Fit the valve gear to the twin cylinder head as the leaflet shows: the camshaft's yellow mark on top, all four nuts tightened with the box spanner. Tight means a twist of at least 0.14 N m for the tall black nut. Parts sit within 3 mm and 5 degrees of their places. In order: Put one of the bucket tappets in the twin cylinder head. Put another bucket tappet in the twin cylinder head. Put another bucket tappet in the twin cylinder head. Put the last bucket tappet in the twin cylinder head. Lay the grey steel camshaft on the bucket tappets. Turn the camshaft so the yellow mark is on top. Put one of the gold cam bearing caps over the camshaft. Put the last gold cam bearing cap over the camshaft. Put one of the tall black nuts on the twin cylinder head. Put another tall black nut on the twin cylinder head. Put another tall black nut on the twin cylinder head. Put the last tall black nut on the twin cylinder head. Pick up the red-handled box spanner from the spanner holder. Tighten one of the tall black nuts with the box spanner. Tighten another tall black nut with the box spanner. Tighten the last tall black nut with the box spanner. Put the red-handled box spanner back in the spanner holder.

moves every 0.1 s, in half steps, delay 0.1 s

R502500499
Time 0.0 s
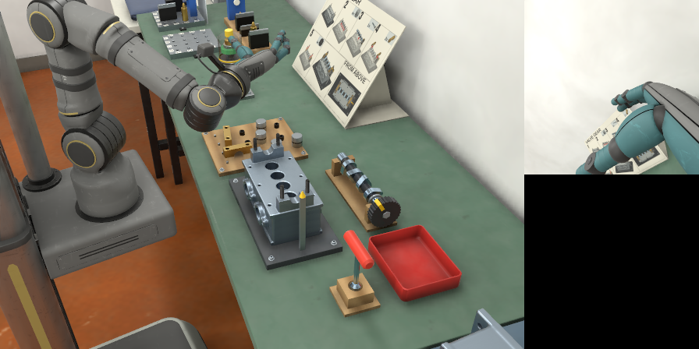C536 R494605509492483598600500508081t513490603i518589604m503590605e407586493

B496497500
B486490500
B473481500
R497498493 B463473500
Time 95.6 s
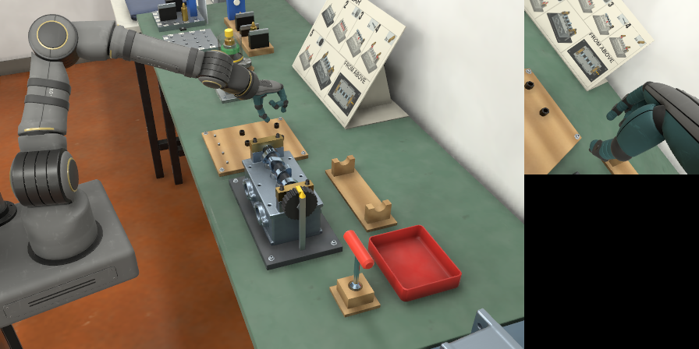C536 R501663536520597513584477550020t513517605i513563605m505537563e397604508

R522588595480470526500t500504499i500495499m499500500
R520596580478474526500t501513497i501487497m500500499
R515586557482480520500t500498501i500502501m500500501
R509556531490488513500
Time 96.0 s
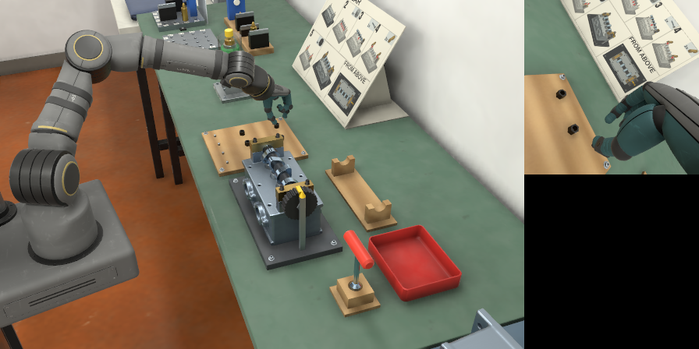C536 R504677554506600504574493567009t513524603i513554604m505537562e409617516

Ri499509502m500500501
R501506502
hold
hold
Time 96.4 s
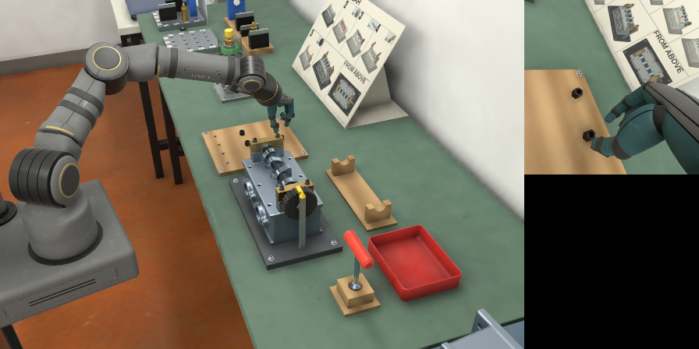C536 R505685558500600500571500571015t513520605i513558605m505537563e415623518

R501518497500504500500t500502500i500498500
R501536497500506500500
R501546497
R501540497
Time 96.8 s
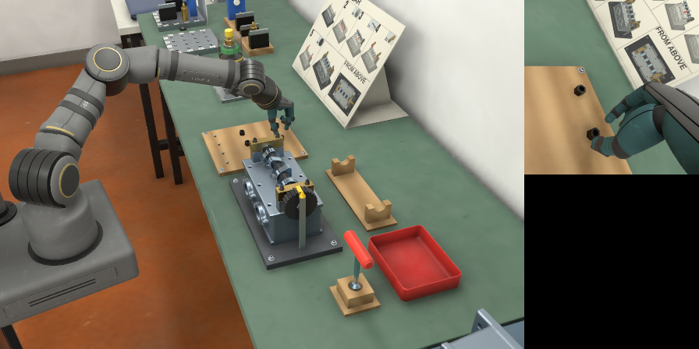C536 R505688558500600500572500569013t513521605i513557605m505537562e415623519

R501526497
hold
hold
hold
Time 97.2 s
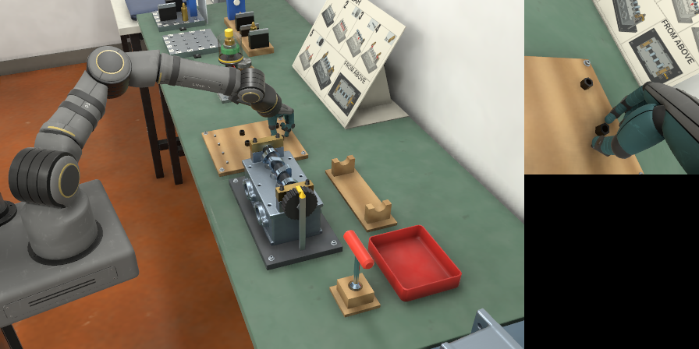C536 R505692558500600500573500569013t513522605i513557605m505536562e415625519

Rt500503500i500497500
Rt500505500i500495500
Rt500506500
Rt500507500i500494500
Rt500508499i500495500
Rt500509499i500494500
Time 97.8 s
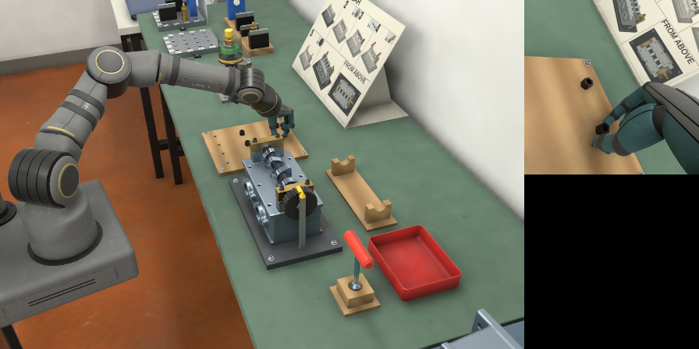C536 R505692558500600500573500569009t513523605i513553605m505536562e415625519

Rt500509499i501494500
Rt500505499i500497499
Rt500509497i501493497m500500499
Rt501511496i502491496m500500497
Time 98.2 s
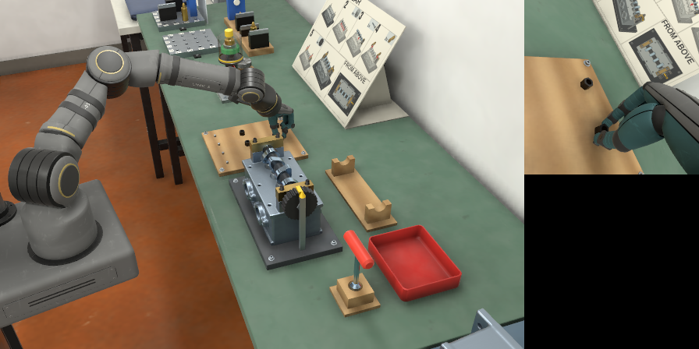C536 R505692558500600500573500569004t513527606i513549606m505536562e415625519

hold
Rt501512496i501491497m500500497e506492493
Rm500500497e510484487
R502496499502500499500t501512497
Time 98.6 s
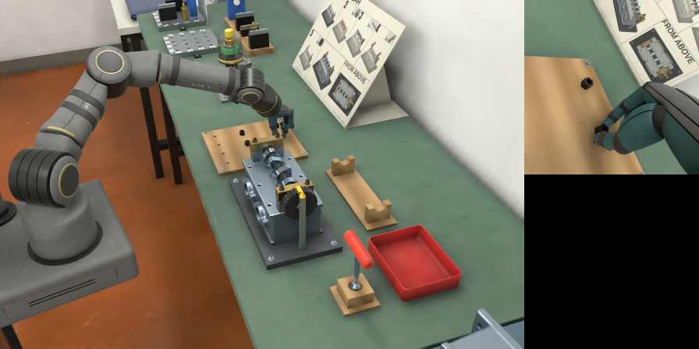C536 R505692558500600500573500569003t513527605i514548605m505537560e415625519

R500464496505500496500
R498426486509500490500m500500497
R494392466515500483500
R488382444518500475500
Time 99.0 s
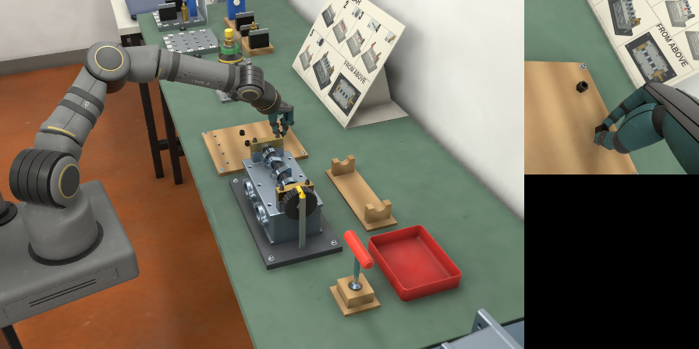C536 R505688558502600502573497569002t512528605i513548606m505537557e414620517

R485386422521502472500m500500498
R482396406521502467500
R482408393519502466500
R485418385517502467500m500501498
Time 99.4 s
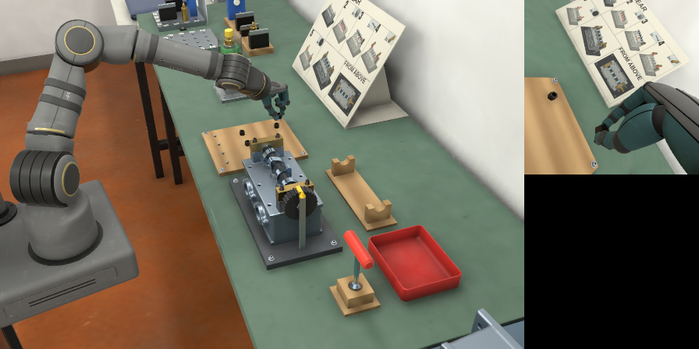C536 R503668547518597513571478567003t512528605i513548606m505537554e406604506

R487428380510502472500
R491434380504502479500e477440375
R496448391497502488500e486454378
R500458405494502496500e495466379
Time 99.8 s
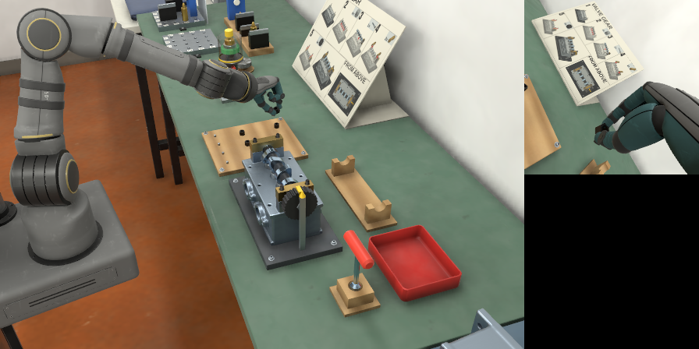C536 R502655528535591520566461564003t512528605i513548606m505538552e399591487

R503468414493502499500e491484426
R509466407491502499500e480496484
R514464392489504500500e479502517
R521460379486504508500e495500504
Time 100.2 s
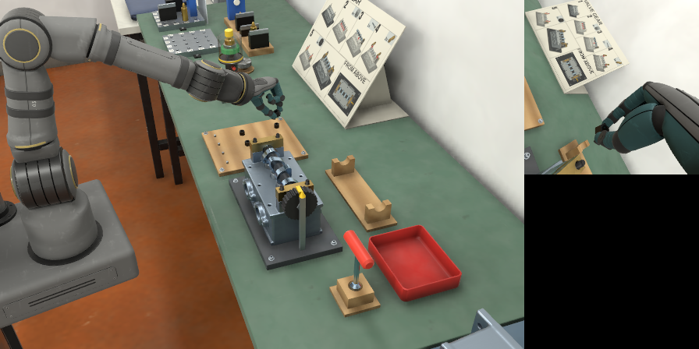C536 R502648513537591517566461565003t512528605i513549606m505538552e398587473

R527466372484504518500
R529476382484502524500e536496394
R529484397488502522500e543504368
R529490412489502520500e543512380
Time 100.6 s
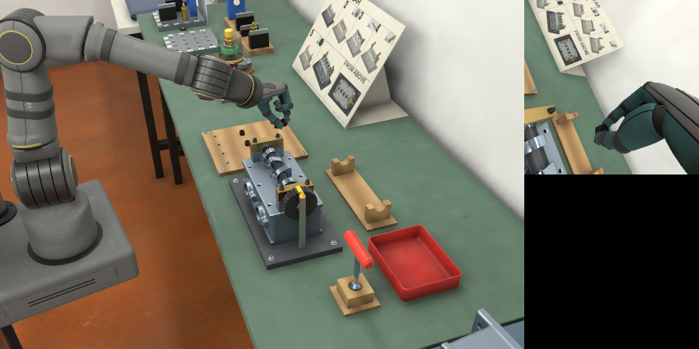C536 R505643495533594510568469566003t512528605i513549606m505538552e399586468

R535500416489502522500
R542518409490502528500
R546542403492502534500
R542570413492502534500
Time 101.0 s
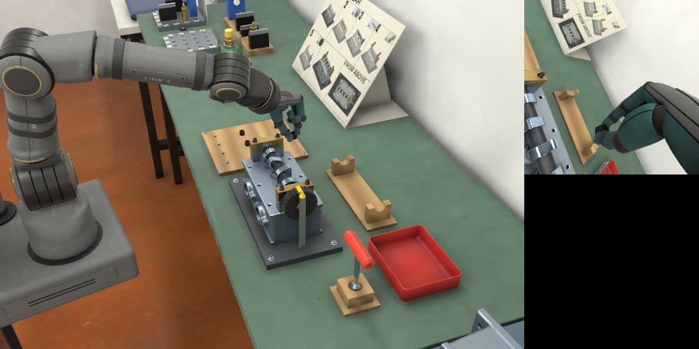C536 R510642478518598504572484567003t512528605i513549606m505538552e408589450

R531580439495502530500
R517560469
hold
hold
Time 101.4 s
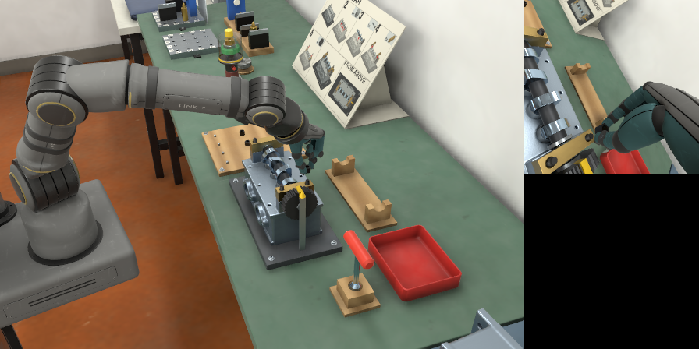C536 R516654466501600501574499567003t512528605i513549606m505538552e420597441

R500500500
hold
hold
R501504502
R502510504498498501500
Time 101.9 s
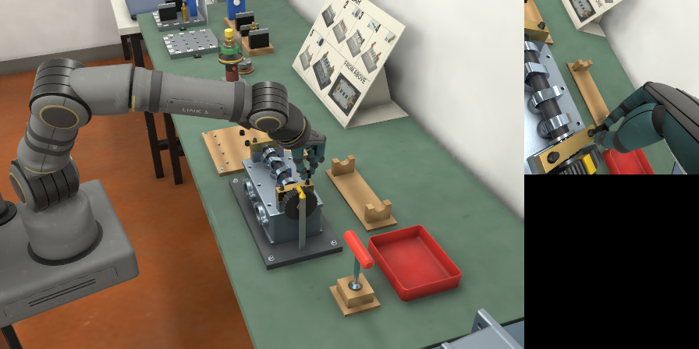C536 R516655466500600500575500567003t512528605i513549606m505538552e421597441

R502514506
R502514504
R501514502
R502512499500502500500
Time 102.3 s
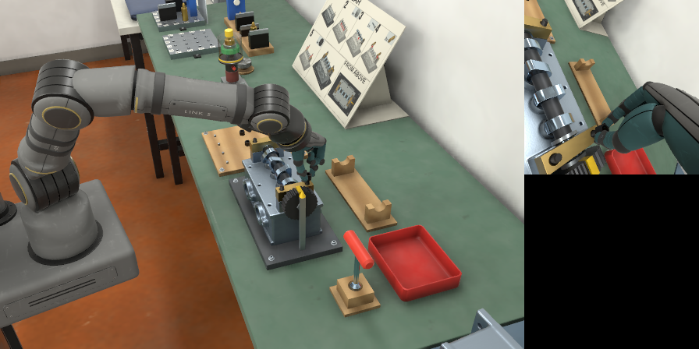C536 R516657466500600500574500567003t512528605i513549606m505538552e422598441

R502510499500522500500t502511497
R502506499500550500500
R500502500500574500500
R502502499500586500500
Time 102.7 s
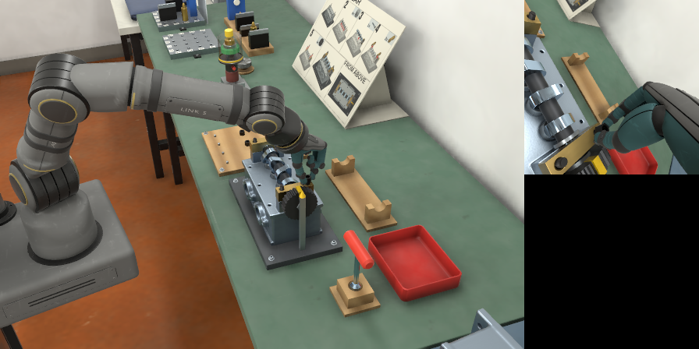C536 R516658466500600500581500559003t513528605i513548605m505538552e420596443

R502502499500590500500
R502502499500590500500
R502500499499570498500
R502500499499542498500
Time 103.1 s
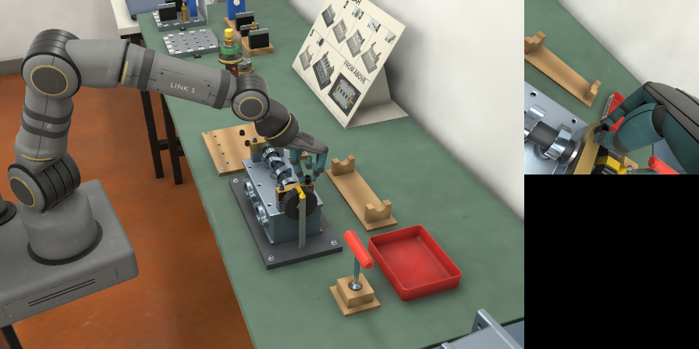C536 R516658466499600500600501507003t513528605i513548605m505538552e415591455

hold
hold
hold
hold
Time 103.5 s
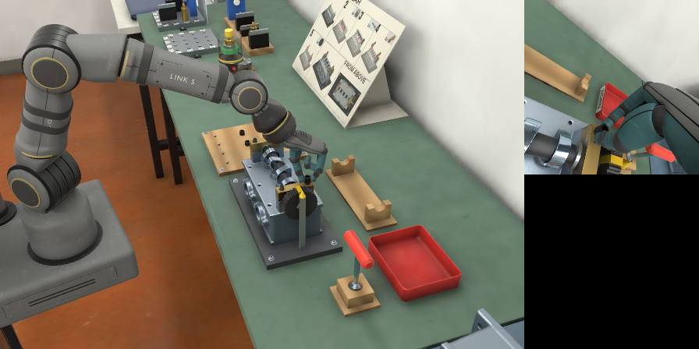C536 R516658466500600500600500495003t512527605i513548605m505538552e414590458

Rt502508498i501494498
Rt500502500i500499500
Rt500499500i500501500
Rt500499500i500502500
Rt500498500i500502500
Rt500498500i499503500
Rt500494499i499507500m500500502
Rt500495499i499507500m500497504
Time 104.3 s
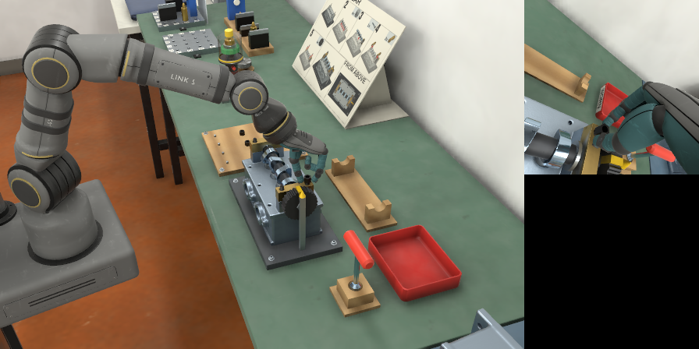C536 R516658466500600500600500495008t512524606i513551606m505538552e415590458

Rt501497499i500505500m500500505
Rm500499507
Rt500501500
Rt500501500m500500504
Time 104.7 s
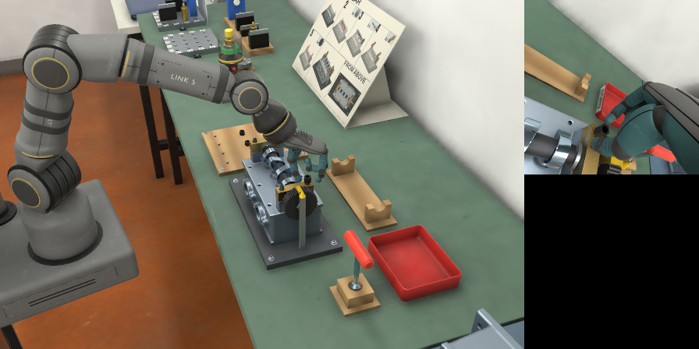C536 R516658466500600500600500495014t513520605i513557606m505537557e415590458

R500492500
R500472500m500500502
R500456500
R501462502m500500501
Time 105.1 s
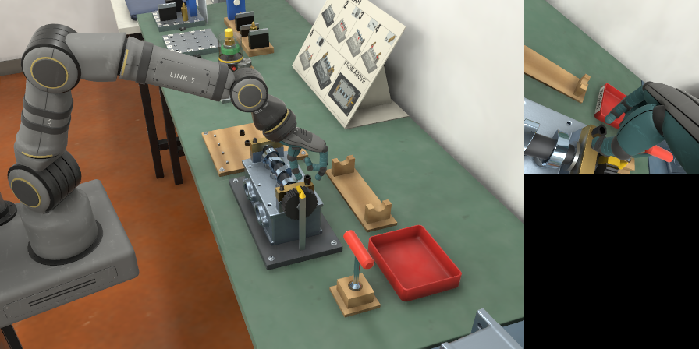C536 R516656466500600500600500495013t513521605i513557606m505536562e414590458

hold
hold
hold
hold
R488484533501496493500t500499500i500501500
